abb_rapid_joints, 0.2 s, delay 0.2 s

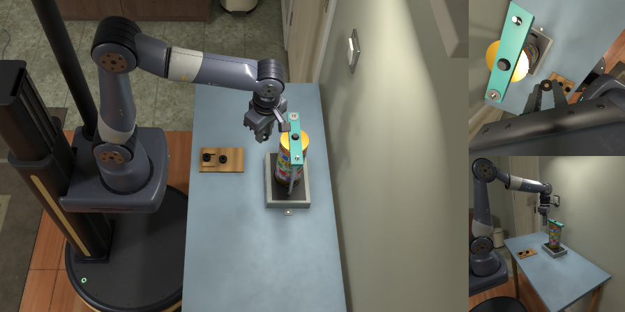R joints 1 17 83 1 80 -137, 465 -8 251, 1 1 -100, -70 -72 -1, 23. Torso joints 428. Base. Camera 390 -737 1284, 0 54 -84, 100 1 1
MoveAbsJ [1.4,16.9,82.7,0.5,80.1,-137.2], vmax, fine, tool0;
g_MoveTo 23.3;
Set_torso [427.8];
Set_base [0.0,0.0,0.0];

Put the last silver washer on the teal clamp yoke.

MoveAbsJ [7.5,25.7,61.0,0.2,93.1,-139.3], vmax, fine, tool0;
g_MoveTo 15.7;
